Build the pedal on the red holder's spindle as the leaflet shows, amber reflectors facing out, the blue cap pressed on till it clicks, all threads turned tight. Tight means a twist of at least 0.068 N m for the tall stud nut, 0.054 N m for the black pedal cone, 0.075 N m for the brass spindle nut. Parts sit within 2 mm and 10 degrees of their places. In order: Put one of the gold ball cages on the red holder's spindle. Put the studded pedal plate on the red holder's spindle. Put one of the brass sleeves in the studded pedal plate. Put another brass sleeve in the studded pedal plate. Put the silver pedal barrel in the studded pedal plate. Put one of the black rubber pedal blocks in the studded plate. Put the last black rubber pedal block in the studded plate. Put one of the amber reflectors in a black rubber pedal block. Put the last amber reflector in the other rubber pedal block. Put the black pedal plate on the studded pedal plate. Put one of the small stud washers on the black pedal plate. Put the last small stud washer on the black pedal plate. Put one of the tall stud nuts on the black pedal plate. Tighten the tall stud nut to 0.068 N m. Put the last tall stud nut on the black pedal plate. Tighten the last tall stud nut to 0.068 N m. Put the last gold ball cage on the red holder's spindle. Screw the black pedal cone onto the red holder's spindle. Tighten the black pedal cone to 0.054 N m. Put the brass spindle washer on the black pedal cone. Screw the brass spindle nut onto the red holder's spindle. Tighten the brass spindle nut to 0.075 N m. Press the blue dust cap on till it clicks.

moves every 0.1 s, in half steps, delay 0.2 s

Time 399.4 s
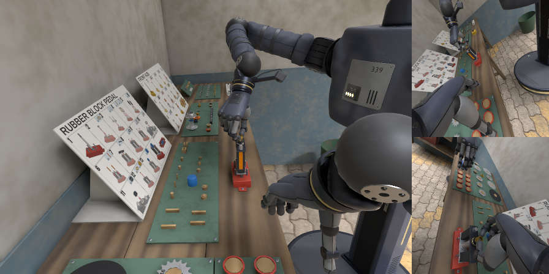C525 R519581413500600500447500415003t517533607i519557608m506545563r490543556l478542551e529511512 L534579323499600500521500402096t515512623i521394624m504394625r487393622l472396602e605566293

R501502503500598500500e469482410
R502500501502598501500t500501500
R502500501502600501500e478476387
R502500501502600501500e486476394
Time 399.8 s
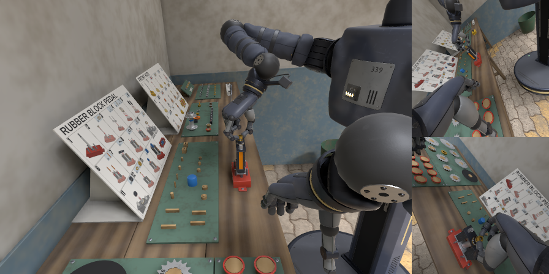C525 R519581414501600500404501473004t517533607i518558608m506545563r490543556l478542551e522510493 L534579322499600500521500402096t515512623i521394624m504394625r487393622l472396602e605566293

R503500502502600501500e493486401
R504500500502600501500t501502499i501498499e503478408
R503500499502590501500t501498499i501502499e515462420
R500498500502528501500t501496500i500503499e515464465
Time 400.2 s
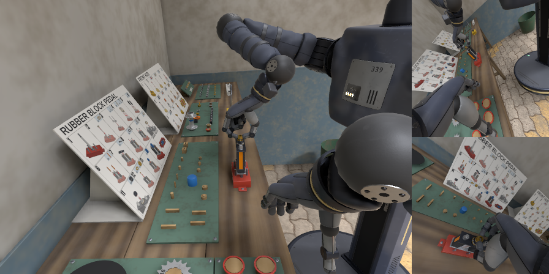C525 R520581414501600499407501537004t517533607i518558608m506545563r490543556l478542551e520507477 L534579322499600500521500402096t515512623i521394624m504394625r487393622l472396602e605566293

R500498500502458501500t501496500
R498498503501422498500t500498500i499502500
R498498503500414500500t499501500i499502500m500499504r500499504l501498502e506492570
R498498499500414500500t500502500m500498507l501497503
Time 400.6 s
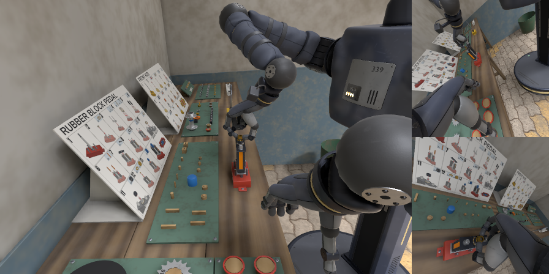C525 R520581413500600500417500556008t518530607i519560607m506545563r490543556l478542551e522501470 L534579322499600500521500402096t515512623i521394624m504394625r487393622l472396602e605565293

R499498497500418500500t500502500m500498507r500498507l500498505
R506498499498446499500m500499507l500499504
R513498506m500500502r500500504e507496523
R514500516500496500500m500500502r500500502l501500502
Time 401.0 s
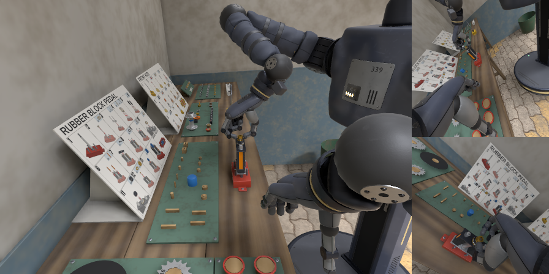C525 R519581413500600501400500495007t517531607i518562608m506543569r490541560l479539554e523501486 L534579322499600500521500402096t515512623i521394624m504394625r487393622l472396602e605566293

R509500527500500500500m500501502r500500502l501500502
R485500521
R462500504i500497499
R472502485i500499500m500500501r500500501l500500501
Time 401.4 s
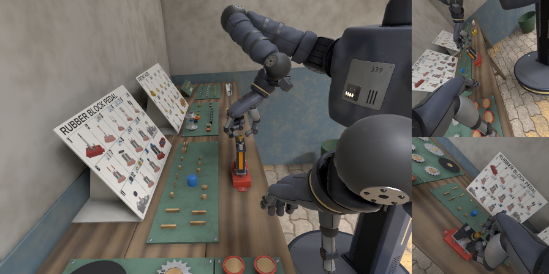C525 R521581417500600500401500486007t518531606i518564608m506543573r490541565l479539558e525501493 L534579322499600500521500402096t515512623i521394624m504394625r487393622l472396602e605566293

R496502469
R507500459
R505498454e493492451
R522498462t510500500
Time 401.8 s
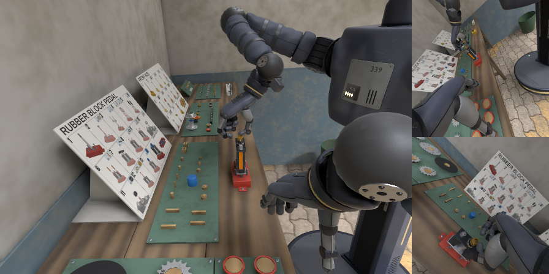C525 R517581415501600500401501487007t513531606i518562608m506543574r490541566l479539559e524502491 L534579323499600500521500402096t515512623i521394624m504394625r487393622l472396602e605566293

R538500474t513502499
R525504506 L498504492
R499500535t500501500
R494498551 L501496510
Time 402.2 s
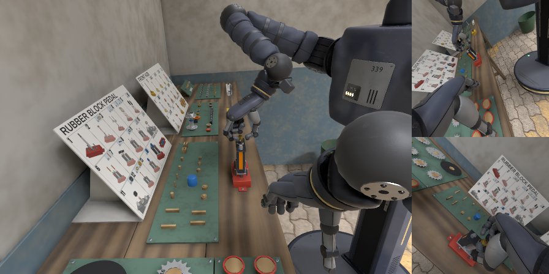C525 R522581409500600500401500486007t518531607i518562608m506543574r490541566l478539559e523501484 L534579322499600500521500402096t515512623i521394624m504394625r487393622l472396602e605566293

R500500545
R484502525t499499500e509500531 L499500502
R461500502
R472498480 L500500496
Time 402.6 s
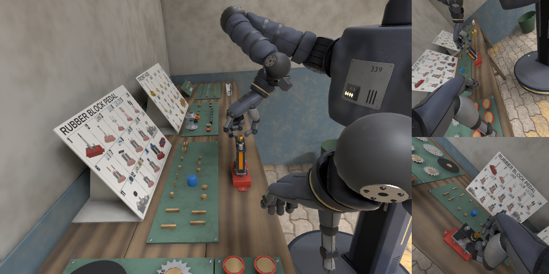C525 R521581417500600500401500486007t518532607i518564608m506543574r490541566l478539559e524502492 L534579323499600500521500402096t515512623i521394624m504394625r487393622l472396602e605566293

R499500468
R507500459
R505500454
R522500462t508501500 L500502496
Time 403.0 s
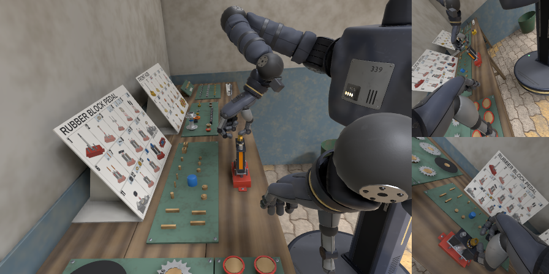C525 R517581415500600500401501487007t511531606i518563608m506543574r490541566l478539559e524502489 L534579323499600500520500402096t515512623i521394624m504394625r487393622l472396602e605565293

R538502474t512502500e500490467
R526504504t508502499 L500504493
R502500534t502500500
R495498549 L499496509
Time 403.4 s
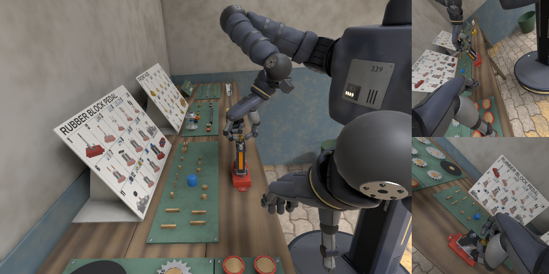C525 R521581409500600500401500486007t517531606i518563608m506543574r490541566l478539559e523501484 L534579322499600500521500402096t515512623i521394624m504394625r487393622l472396602e605566293

R497500546t498500500 L499498506
R483502527 L499500502
R463500503t499500500
R473500479e497498486
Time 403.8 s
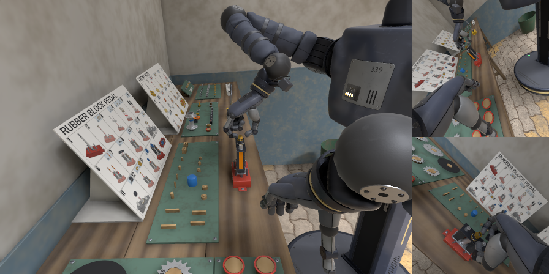C525 R521581417500600500401500486007t519531606i518564608m506543574r490541566l478539559e525501492 L534579323499600500521500402096t515512623i521394624m504394625r487393622l472396602e605566293

R499500468
R506498461 L501500498
R505498454t505500500
R520500461t508501500
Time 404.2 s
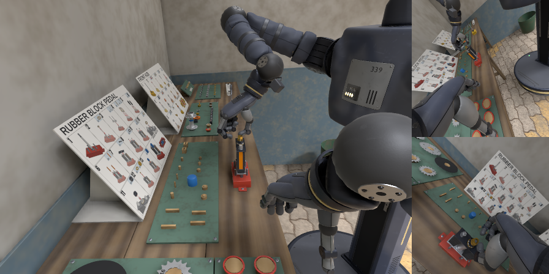C525 R517581415501600500401501487007t513531606i518563608m506543574r490541566l478539559e524502491 L534579323499600500521500402096t515512623i521394624m504394625r487393622l472396602e605566293

R538502474t514502499 L501504491
R526504504
R502500534t501500500e507494530
R495498549t498500500 L499496509
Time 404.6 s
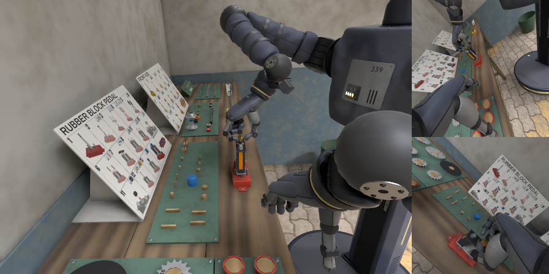C525 R522581409500600500401500486007t519531606i518563608m506543574r490541566l478539559e523501484 L534579322499600500521500402096t515512623i521394624m504394625r487393622l472396602e605566293

R499498544
R484502525
R461500502
R472500480
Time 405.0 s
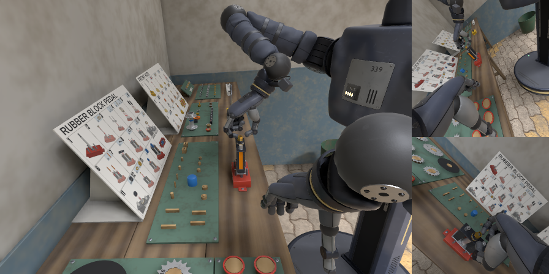C525 R521581418500600500401500486007t518532606i518563608m506543574r490541566l478539559e525502493 L534579323499600500521500402096t515512623i521394624m504394625r487393622l472396602e605566293

R499500468
R508500460
R505500454t505499501e493492451
R520500461t507499501
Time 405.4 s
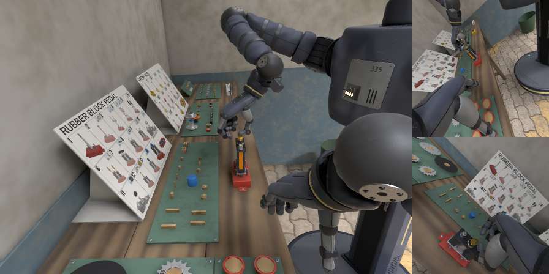C525 R517581415501600500401501487006t511532606i518563608m506543574r490541566l478539559e524502489 L534579323499600500520500402096t515512623i521394624m504394625r487393622l472396602e605565293

R540502473t512499501 L499504490
R526504500502500501500t511501499 L500504488
R501500529t503500500 L501500498
R494498548 L499496509
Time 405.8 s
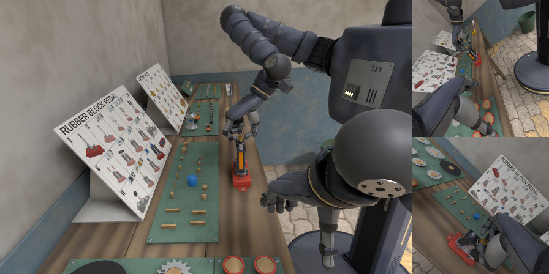C525 R522581409500600500401500486007t517531607i518563608m506543574r490541566l478539559e523501484 L534579322499600500521500402096t515512623i521394624m504394625r487393622l472396602e605565293

R499500547t498500500
R485502528e509500534 L498500503
R461500502
R472498480
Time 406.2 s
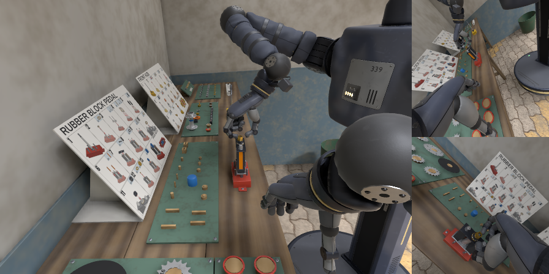C525 R521581417500600500401500486008t518531607i518564608m506543574r490541566l478539559e524502492 L534579323499600500521500402096t515512623i521394624m504394625r487393622l472396602e605565293

R499500468 L501500498
R507500459
R505500454t505500500
R522500462t510500500
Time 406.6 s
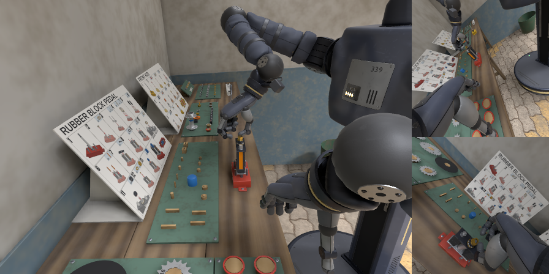C525 R517581415500600501401500486007t511532606i518563608m506543574r490541566l478539559e524502489 L534579323499600500520500402096t515512623i521394624m504394625r487393622l472396602e605566293

R540500473t515500500e500488467 L499506490
R525502497t513501499 L500504488
R502500527t502500500 L502500497
R486500534t498500500 L499496509
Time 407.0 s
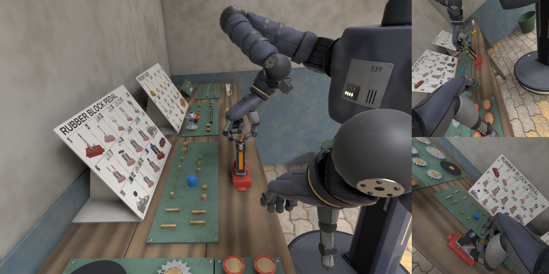C525 R522581409500600500401500486007t519531606i518563608m506543574r490541566l478539559e523500484 L534579322499600500521500402096t515512623i521394624m504394625r487393622l472396602e605566293

R482500517
R490502505t498500500
L499502497
L501500498
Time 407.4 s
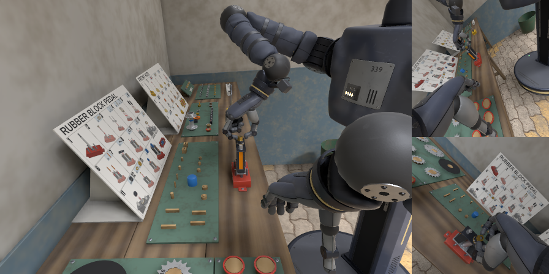C525 R520581414500600500401500486007t519531606i518563608m506543574r490541566l478539559e524501489 L534579323499600500521500402096t515512623i521394624m504394625r487393622l472396602e605566293

R500498500
hold
R506502501
R513504501
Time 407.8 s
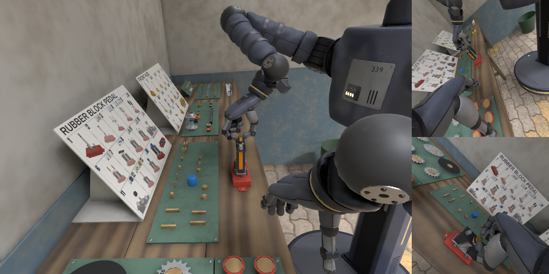C525 R519581414500600500401500486007t518531606i518563608m506543574r490541566l478539559e524501489 L534579323499600500521500402096t515512623i521394624m504394625r487393622l472396602e605566293

R515502514 L501500498
R508500529
R485500524
R462500504e504502517
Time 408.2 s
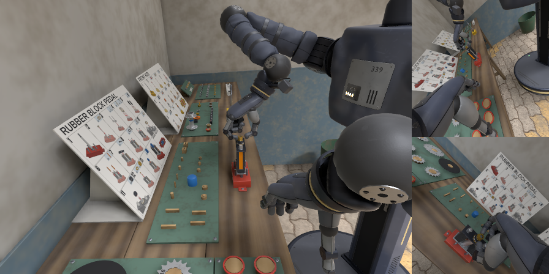C525 R521582415500600500401500486008t518531606i517565608m506543574r490541566l478539559e524502492 L534579322499600500521500402096t515512623i521394624m504394625r487393622l472396602e605566293

R473500483
R500500469
R515500476
R517498487
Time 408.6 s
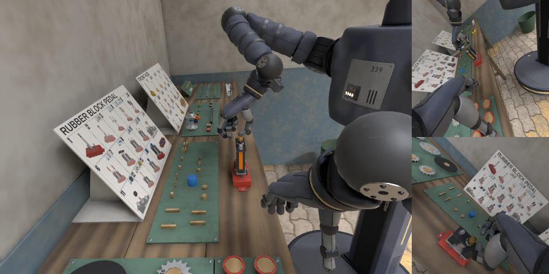C525 R516582416500600500401500486007t517531606i518563608m506543574r490541566l478539559e525502493 L534579323499600500521500402096t515512623i521394624m504394625r487393622l472396602e605566293

R511500493t506500500
R504500498
Rt501501500
Rt499500500
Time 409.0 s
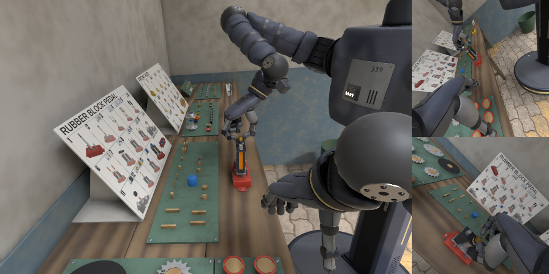C525 R519582413500600500401500486007t518531606i518563608m506543574r490541566l478539559e524502489 L534579322499600500521500402096t515512623i521394624m504394625r487393622l472396602e605566293

hold
hold
R499500497500464500500
R498500499500426500500e518512577
